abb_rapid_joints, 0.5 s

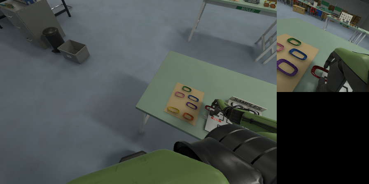R joints -45 66 85 -15 108, 292 -564 33, 17 14 -97, 71 -70 2, 17, tips 17 25 107, 17 70 107, 6 45 65, -10 42 57. Torso joints 790. Base. Camera 117 -21 749, 52 -16 -84, -29 -96 0
MoveAbsJ [-45.4,66.1,85.3,-15.0,107.7], vmax, fine, tool0;
g_MoveTo 17.3;
Set_thumb [16.8,25.0,106.7];
Set_index [16.9,70.0,107.2];
Set_middle [6.4,44.7,65.1];
Set_ring [-10.4,42.5,57.4];
Set_torso [790.0];
Set_base [0.0,0.0,0.0];

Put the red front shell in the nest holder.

MoveAbsJ [-49.0,66.9,78.2,-6.7,110.0], vmax, fine, tool0;
g_MoveTo 2.0;
Set_thumb [16.9,28.3,105.3];
Set_index [16.9,66.7,106.0];
Set_middle [6.4,44.3,65.3];
Set_ring [-10.4,42.5,57.3];
